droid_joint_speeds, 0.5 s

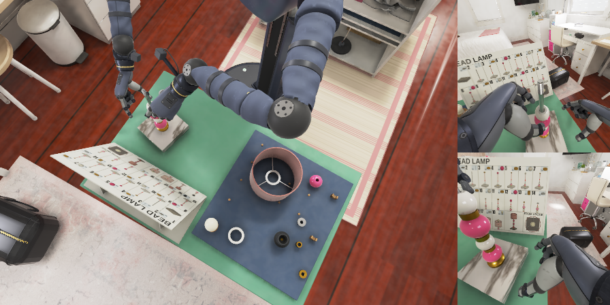R joints 67 33 -110 78 55 -7 72, 571 -49 69, -13 56 -82, 97 23 0, 59, tips 15 -4 125, 15 97 125, 6 43 75, -10 41 66, -22 39 59. L joints 86 40 -112 117 25 -60 134, 538 72 216, 17 -47 -87, -94 -35 0, 30, tips 15 -16 125, 15 -78 126, 6 -44 68, -10 -40 59, -21 -40 54. Torso joints 742. Base. Camera 602 554 1081, -18 -24 -95, -80 60 0

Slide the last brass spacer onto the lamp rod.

[0.01, -0.01, -0.02, -0.02, 0.01, 0.02, 0.00, 0.38, 0.000, 0.000, 0.000, 0.000, 0.000, 0.000, 0.000, 0.000, 0.000, 0.000, 0.000, 0.000, 0.000, 0.000, 0.000, 0.19, 0.28, -0.05, 0.22, 0.11, 0.06, -0.12, 0.68, 0.000, 0.000, 0.000, 0.000, 0.000, 0.000, 0.000, 0.002, 0.011, 0.000, 0.001, 0.004, 0.001, 0.003, 0.007, 0.002, 0.000, 0.000, 0.000]
